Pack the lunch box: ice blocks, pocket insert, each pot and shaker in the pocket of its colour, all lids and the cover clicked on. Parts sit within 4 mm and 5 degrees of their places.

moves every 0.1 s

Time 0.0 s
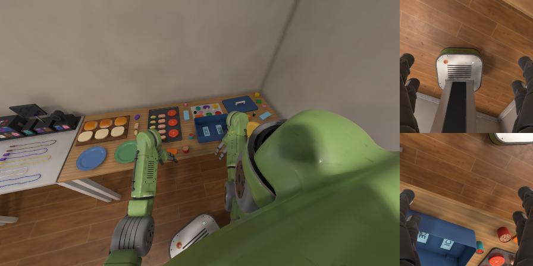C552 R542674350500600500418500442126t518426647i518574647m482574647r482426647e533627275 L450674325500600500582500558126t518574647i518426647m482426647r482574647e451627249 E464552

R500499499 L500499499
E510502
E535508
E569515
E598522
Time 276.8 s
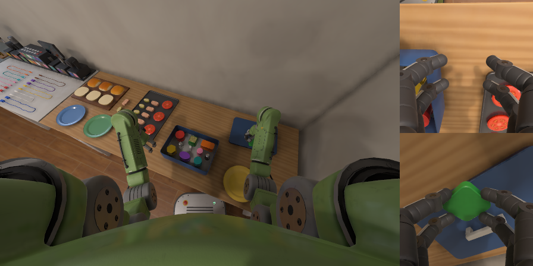C560 R578682336508600500432506574034t519475646i518526645m482525646r482476646e555636264 L425675327500600500409500541049t519532647i518468647m482468647r482532646e446636257 E500560

R449493503499481500500
R447492503499481500500
R446493503499481500500
R446493503500481500500
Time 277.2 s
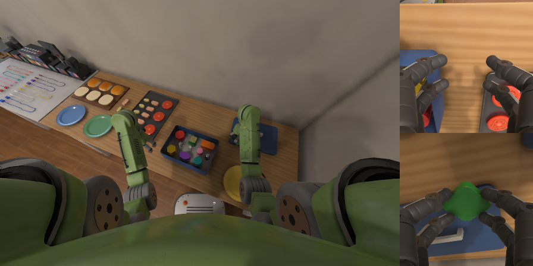C560 R556680338509600501415508552034t519475646i518526645m482525646r482476646e550635262 L425675327500600500409500541049t519532647i518468647m482468647r482532646e446636257 E500560

R448494502500481500500
R450494502499480500500
R452495503499480500500
R454497503500481500500
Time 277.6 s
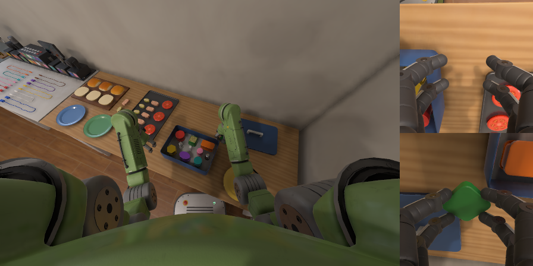C560 R536678340510599503404509527034t519475646i518526645m482525646r482476646e545634264 L425675327500600500409500541049t519532647i518468647m482468647r482532646e446636257 E500560

R456497503500481500500
R457498501500481500500
R456498502500480500500
R454499502500481500500
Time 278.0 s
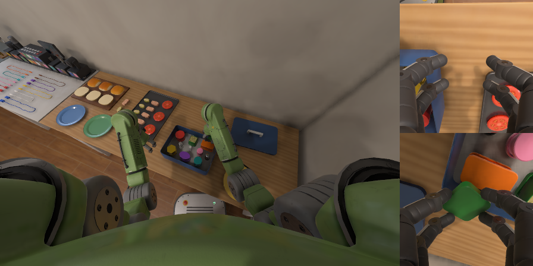C560 R517677341510599505401510499034t519475646i518526645m482525646r482476646e540633267 L425675327500600500409500541049t519532647i518468647m482468647r482532646e446636257 E500560

R452498503500481500500i501490498m501488497r501512497
R451498502500481500500
R452498502500481500500
R456498502501482500500
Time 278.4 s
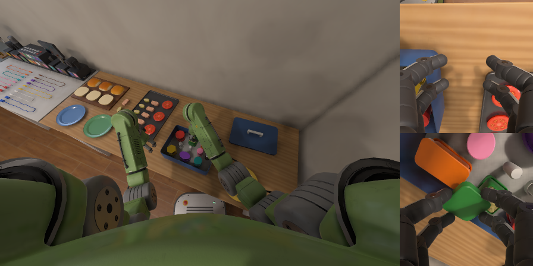C560 R497677343510599508404511473034t519475646i518526646m482525646r482476646e532630273 L425675326500600500409500541049t519532647i518468647m482468647r482532646e447636256 E500560

R466499501500486501500
R478499500500491501500
R491499500
R498499499i501490498m501488496r501511497
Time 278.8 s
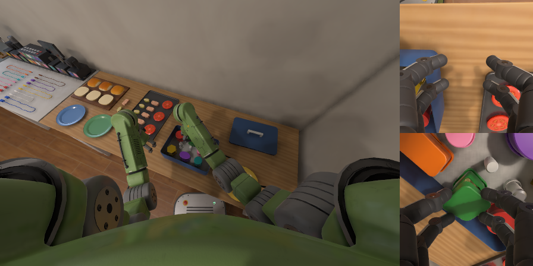C560 R489677343509599509408511463034t519475646i518526646m482525647r482476646e527629275 L425675326500600500409500541049t519532647i518468647m482468647r482532646e447636256 E500560

Ri501490498m501488496r501511496
R501499499i501490498m501488496r501512496
Ri501490497m501488496r501512496
Ri501490497m501488496r501512496
R502499499i501490497m501488496r501511496
R503499499i501490498m501488496r501512497
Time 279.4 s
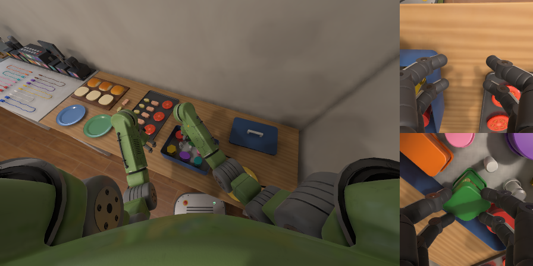C560 R489676343508599509408511463034t519475646i518525646m482524646r482476646e527629275 L425675326500600500409500541049t519532647i518468647m482468647r482532646e447636256 E500560

Ri501490498m501488496r501512496
Ri501490498m501488496r501512496
Ri501490498m501488496r501512496
Ri501490497m501488496r501512496
R501501499503499502500i501490497m501488496r501512496
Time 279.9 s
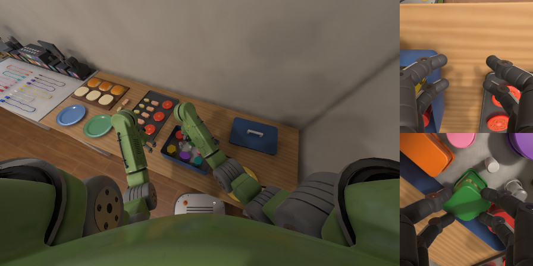C560 R490676343508599509408511463034t519475646i518526646m482525646r482476646e527629275 L425675326500600500409500541049t519532647i518468647m482468647r482532646e447636256 E500560

R501503498509499506500i501490497m501488496r501512496
R502505497513499508500t499507499i502490498m502488496r502512496
R503506497512499508500i502490498m502488496r502512496
R502509498509499506500i502490498m502488496r502512496
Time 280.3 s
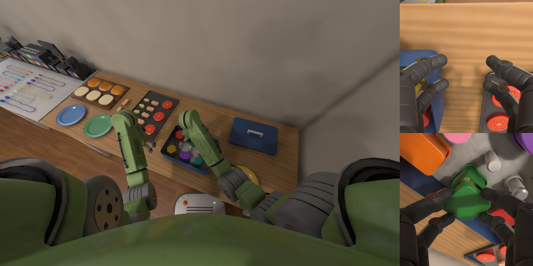C560 R490678343499597523408508463035t519475646i518526646m482525646r482476646e533635267 L425675326500600500409500541049t519532647i518468647m482468647r482532646e447636256 E500560

R501514499t499507498i502490498m502488496r502512496
R500516499i502490497m502488496r502512496
R500513500i502490497m502488496r502512496
R501509499t500504499i501495499m501494498r501506498
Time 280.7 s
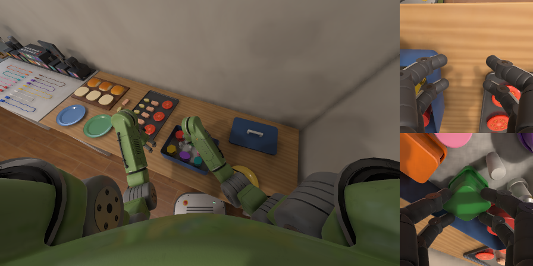C560 R490684343497596526408507463035t518475646i518526646m482525646r482476646e535637264 L425675327500600500409500541049t519532647i518468647m482468647r482532646e447636257 E500560

Rt501500500i500500501m500499500r500501500
Rt500499500i500501500m500501500r500499500
Rt500498500i500501500m500502500r500498500
Rt499498500i500502500m500503500r500497500
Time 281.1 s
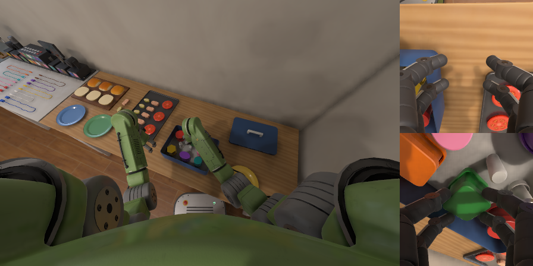C560 R490685343497596526408507463038t519473646i518527646m482526647r482475646e535638264 L425675327500600500409500541049t519532647i518468647m482468647r482532646e446636257 E500560

Rt500497500i500503500m500503500r500496500
Rt500492500i500509500m500509500r500490500
Rt500491500i500510500m500510500r500490500
Ri500506500
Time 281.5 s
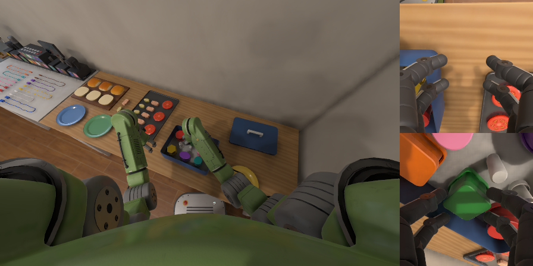C560 R490685343497596526408507463053t519466646i518535646m482533647r482467646e535638264 L425675327500600500409500541049t519532647i518468647m482468647r482532646e447636256 E500560

hold
hold
hold
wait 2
R500496500493500499500
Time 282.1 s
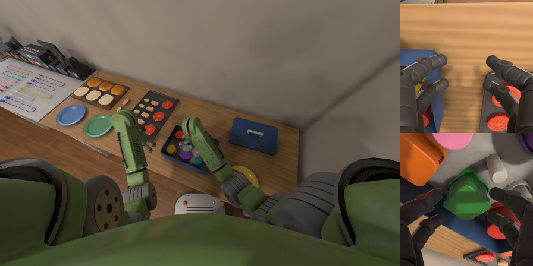C560 R490685343497597526408507463058t519463646i518537646m482537647r482463646e535638264 L425675327500600500409500541049t519532647i518468647m482468647r482532646e447636257 E500560

R500493501485501498500
R500492504481501498500
R499495504482500498500
R500496503489500498500
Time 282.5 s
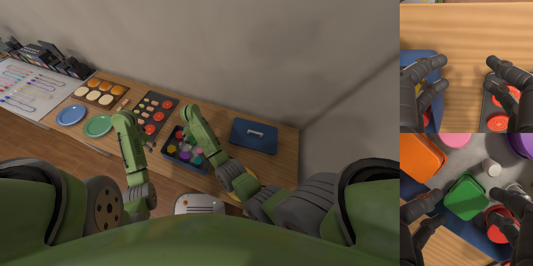C560 R490683344500600501407500462058t519463646i518537646m482537647r482464646e530631276 L425675327500600500409500541049t519532647i518468647m482468647r482532646e447636256 E500560

R500498501496500499500r500498500
hold
Rt500503500i500497500m500497500r500502500
R502499499t500508500i500492500m500492500r500508500
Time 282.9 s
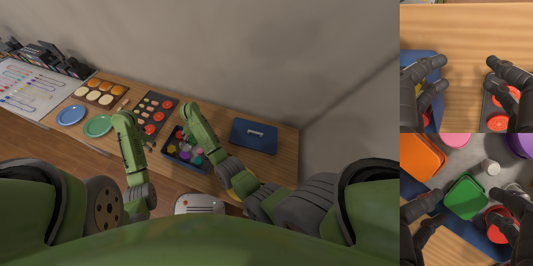C560 R490683344500600500407500462055t519465646i518536646m482536647r482465646e529630278 L425675327500600500409500541049t519532647i518468647m482468647r482532646e447636257 E500560

Rt500512500i500488500m500488500r500511500
Rt500512500i500488500m500488500r500511500
Rt500512500i500488500m500488500r500511500
Rt500510500i500489500m500489500r500511500
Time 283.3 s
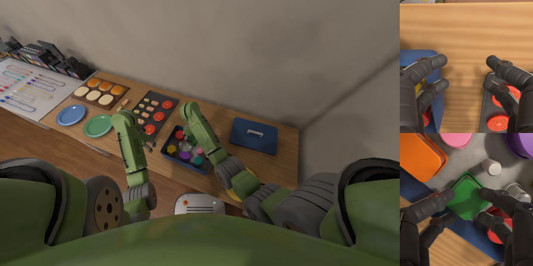C560 R490683344500600500407500462025t519480646i518521647m482521647r482479646e529630278 L425675326500600500409500541049t519532647i518468647m482468647r482532646e447636256 E500560

Rt500503499i500495499m500495499r500505499
Rt500501500i500499500m500499500r500501500
Ri500499500m500499500r500500501
Rt500504500i500494499m500494499r500505499
Rt500501500i500499500m500498500r500501500
